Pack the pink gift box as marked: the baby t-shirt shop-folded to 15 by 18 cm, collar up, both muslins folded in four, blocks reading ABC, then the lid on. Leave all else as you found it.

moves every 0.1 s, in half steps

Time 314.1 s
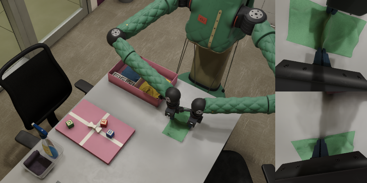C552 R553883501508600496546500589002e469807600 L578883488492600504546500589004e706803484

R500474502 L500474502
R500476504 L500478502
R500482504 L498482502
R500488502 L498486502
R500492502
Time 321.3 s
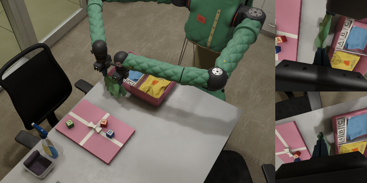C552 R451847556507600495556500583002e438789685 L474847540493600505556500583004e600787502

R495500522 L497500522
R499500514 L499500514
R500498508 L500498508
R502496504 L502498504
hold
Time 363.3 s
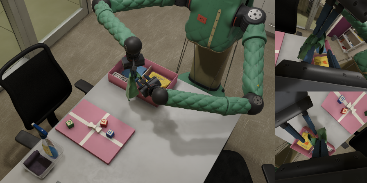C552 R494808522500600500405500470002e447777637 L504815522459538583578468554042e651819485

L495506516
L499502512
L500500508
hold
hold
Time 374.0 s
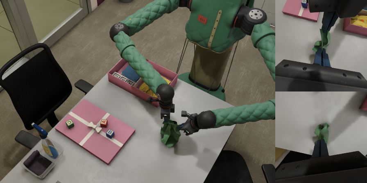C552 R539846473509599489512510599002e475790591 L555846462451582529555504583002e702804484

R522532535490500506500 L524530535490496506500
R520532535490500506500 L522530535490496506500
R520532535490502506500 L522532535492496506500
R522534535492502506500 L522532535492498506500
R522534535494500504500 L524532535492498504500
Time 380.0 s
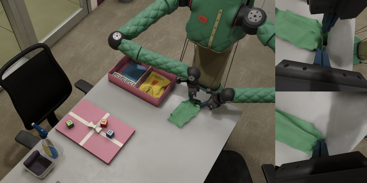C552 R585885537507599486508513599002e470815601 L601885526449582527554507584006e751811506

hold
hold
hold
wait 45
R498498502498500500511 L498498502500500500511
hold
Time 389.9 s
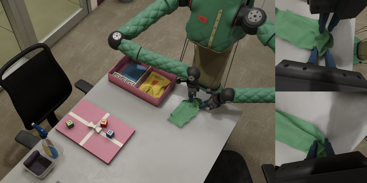C552 R585885537507599486508514599024e470815601 L601885526449582527554507584024e751811506

R500494504502502500500 L502494502
R500486504502502500503 L506488500498500498503
R500476504 L510478496
R496464506500500498500 L516468493500500496500
R490454506502502496500e490476506 L520458491500498494500
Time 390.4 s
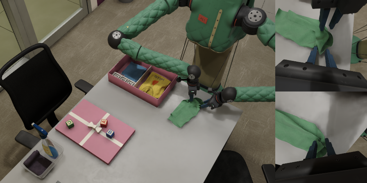C552 R585881537508599487509513599027e469813601 L603881525450583526554506584027e753809507

R484444509 L518450495500494490500
R478442511502502496500 L508448502499492488500
R471442511502504494504 L498446508499492488503e487484487
R460444510502506494500 L493448514501490488500e479482481
R456448510500506496500 L489450519503488488500e475488479
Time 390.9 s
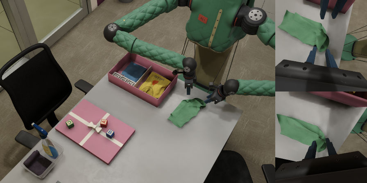C552 R578866539512599488513510599031e462804608 L605867525457587523548501588030e753803506

R452454510500504496500 L487454519503488488500
R448454508500504494503 L485458521503486488500
R446460511502506494500 L483464523504486490500
R442462511500506496500 L481466523501486488503
R443468513500506494500e473488555 L479470525501486488500
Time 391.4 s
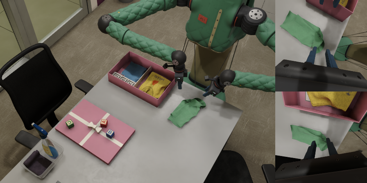C552 R564855541515598487518510598034e453799622 L601857530464591520536494593032e745802500

R441472517500506494504e471492561 L475472527501486488500
R441472517498506494500e473492561 L471476531501486488500
R441474517498508494500 L470478533502486490500
R441476515500506494500 L467480532502486490500
R439478517500506494504 L466478534502486490500e428490467
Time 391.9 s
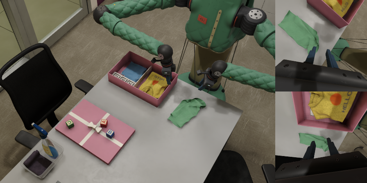C552 R547848545520597485525509596038e446797641 L593851538471594517522489597033e729802492

R437480519498506494500 L464482536502486490500
R437480519498506494500 L462484536502484490503
R437484517498506492500 L460486538502484490500
R437484517498506492505 L458486540500484490500
R437486517498506492500 L456488540500484490500
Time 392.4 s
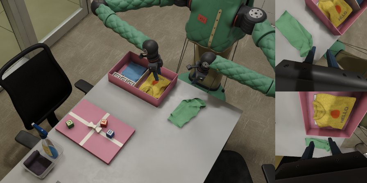C552 R530843549526595482531509595047e441796660 L582847547478596514506487599036e707800484

R437486517498506492500 L456490540500484492500
R437488517498508492500 L458492540500484492500
R439488515498508492505e495502556 L458494542500482492500
R437490515498506492500e496496552 L454496542502480492500
R437490513498506492503 L454498540500480492500e408496494
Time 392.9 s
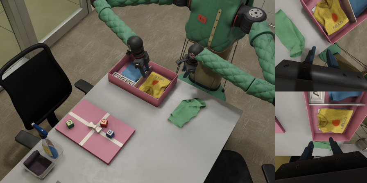C552 R512841553532592479537509592052e439796678 L569846558484598511488487598036e681800480

R439492513498508490500 L454500542500480494500e406494500
R441492513495508488504 L452498542500478494500
R441492513495508488500 L452500542500478494500
R442492511498508490503 L450500544500478494500
R446494509498506490500 L452502542500478496500
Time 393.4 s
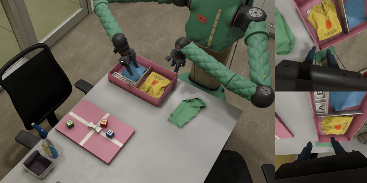C552 R494840557540588473545507589062e439797693 L555846570489599508467489594036e654798482

R446494509495506488503 L454502540500478496500
R444494511495506488500 L454502542500478496500
R446494511495506488503 L452502544500478496500
R448494508495506488500 L452502542500480496500
R450496506495506488503 L452504540500480496500e425504526
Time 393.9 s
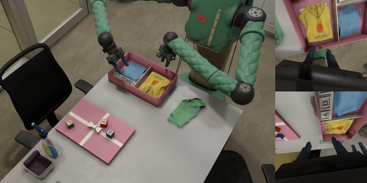C552 R479839559548581467550505586068e440798703 L541848581492600506448491585036e632799487

R452496506495506488500 L452504540500480496500e425498528
R452496506495504488503 L452506540500478496500
R454500506497504488500 L452510542498480496500
R458500504498504490503 L452512540498482498500
R460502504496504490500 L452514540500480498500
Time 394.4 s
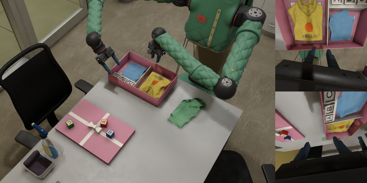C552 R465839561556574463554502584077e441800708 L527851592496600503432495574036e612799495

R460502504495504488500 L454518538500480498500
R460504504495504486500 L458524536498482498500
R460506502493502486500 L460532534498482498500
R464508502489502484500 L467542526500484500500
R470508499487502483503 L475552519500488500500
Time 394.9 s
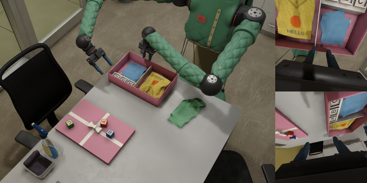C552 R453842561564563456557500582077e442803710 L515860602498600502420497560036e598805505

R478508499489500484500 L485556513500492502500
R486508501489500486500 L494558508500494502500e493536512
R492506504491500486500 L500556502e498532508
R494502506491500488500 L502548502e498530508
R498502504494500492500 L502536502e500528506
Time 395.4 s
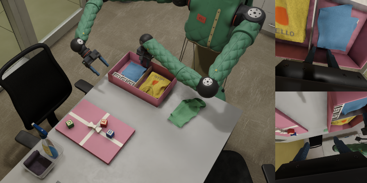C552 R449844562572550451557500583080e442807711 L512875603497600502418497557036e596813507

R500502502 L502528502e500520504
R502500500498500498500 L502516500
R502498500 L502508500
hold
hold
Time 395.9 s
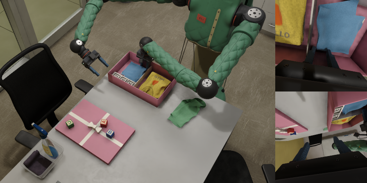C552 R448845562573547450557500582080e443808711 L512880604497600502418497557036e596816508

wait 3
R506494500 L506498500
hold
hold
L502496500
hold
hold
L502498500
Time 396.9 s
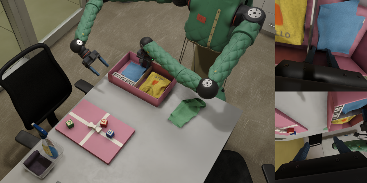C552 R449845562573547450557500582080e443808711 L513880603497600502418497557036e597816507

L504500500
L504502500
L502504500
L502508500
L502510500
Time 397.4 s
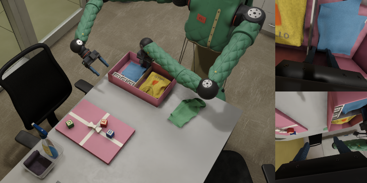C552 R449845562573547450557500582080e443808711 L513883603497600502418497557036e597817508

L502512500
L502510500
L502508500
L502506500
L502504500
